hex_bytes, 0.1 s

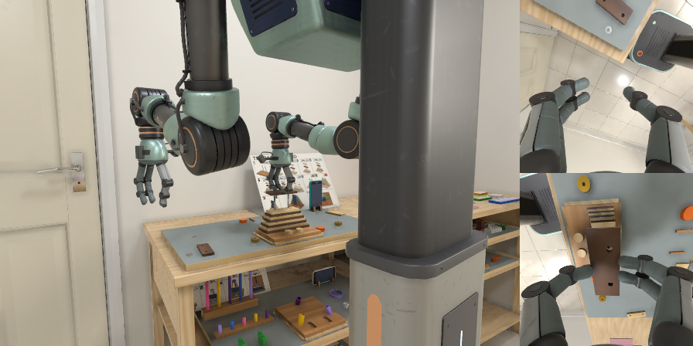R 71 169 1012, 2 100 -2, -46 3 89, 32, tips 0 -26 130, 12 23 130, -12 23 130. L -261 136 743, 0 100 0, 78 0 -62, 48, tips 0 33 146, 12 -32 146, -12 -32 146. Base. Camera 326, 0 10 99, 100 2 0

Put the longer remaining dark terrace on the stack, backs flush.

8007F681384E809800DCB8008008008008008008008008008008008008008008009CD800800800800800800800800800800800800
